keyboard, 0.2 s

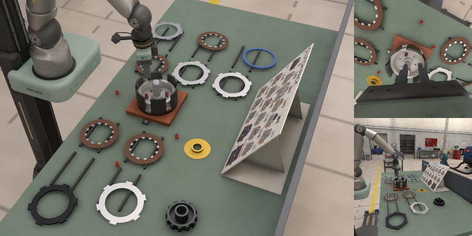R -117 1037 1207, 5 100 1, -6 0 100, 27. Base. Camera 1178, -1 73 69, 100 1 0

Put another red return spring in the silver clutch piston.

> a41 f11 w12 e2 j3
